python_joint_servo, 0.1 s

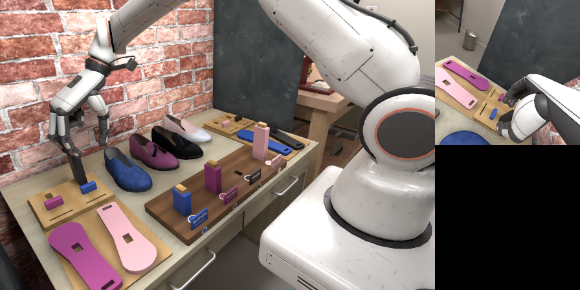R joints -9 46 69 19 76 -118, 702 240 163, -2 -2 -100, 3 100 -2, 50, tips 22 31 177, 33 102 179, 9 102 178, -14 57 94, -30 55 84. Torso joints 508. Base. Camera 28 453 495, 60 -64 -48, -73 -68 0
arm.servo_j([-0.163, 0.805, 1.203, 0.330, 1.323, -2.056])
arm.gripper.move(0.050)
arm.move_thumb(0.022, 0.031, 0.177)
arm.move_index(0.033, 0.102, 0.179)
arm.move_middle(0.009, 0.102, 0.178)
arm.move_ring(-0.014, 0.057, 0.094)
arm.move_little(-0.030, 0.055, 0.084)
torso.move(0.508)
base.move(0.000, 0.000, 0.000)

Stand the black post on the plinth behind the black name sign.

arm.servo_j([-0.178, 0.935, 0.971, 0.288, 1.392, -2.010])
arm.gripper.move(0.051)
arm.move_middle(0.009, 0.103, 0.178)
arm.move_ring(-0.014, 0.057, 0.093)
arm.move_little(-0.031, 0.056, 0.084)
